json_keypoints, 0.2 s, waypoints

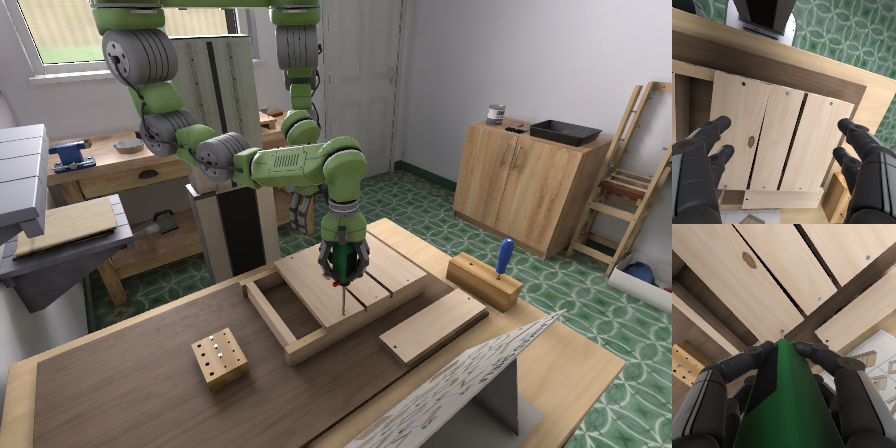R 533 34 216, 2 0 -100, 63 77 1, 19, tips 20 -16 144, 18 18 145, -18 16 145, -18 -17 145. L 289 112 218, -3 16 -99, -22 96 16, 119, tips 19 68 147, 18 -67 147, -18 -67 146, -18 68 146. Base. Camera 1024 -317 700, -71 48 -52, 56 83 -1
{"right": {"points": [530.5, 33.7, 336.2, 520.7, 18.9, 216.0, 545.1, 48.7, 216.5], "thumb": [20.3, -16.4, 144.1], "index": [18.4, 18.1, 145.5], "middle": [-18.4, 16.2, 145.2], "ring": [-18.4, -17.2, 145.2]}, "left": {"points": [292.5, 93.4, 336.7, 273.7, 179.1, 229.3, 304.8, 45.3, 207.2], "thumb": [18.8, 67.7, 146.8], "index": [18.4, -67.3, 146.5], "middle": [-18.4, -67.4, 146.2], "ring": [-18.4, 67.7, 146.2]}, "base": [0.0, 0.0, 0.000]}

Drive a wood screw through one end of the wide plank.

{"right": {"points": [528.2, 30.9, 319.9, 523.2, 23.1, 199.6, 539.0, 41.8, 200.3], "thumb": [18.5, 19.2, 120.5], "index": [18.4, -34.7, 103.5], "middle": [-18.4, -34.5, 103.2], "ring": [-18.4, 34.1, 103.3]}, "left": {"points": [294.6, 93.8, 336.3, 276.7, 179.3, 228.8, 305.5, 45.4, 206.9], "index": [18.4, -67.3, 146.6], "middle": [-18.4, -67.4, 146.3], "ring": [-18.4, 67.8, 146.1]}, "base": [-0.5, -0.1, 0.000]}
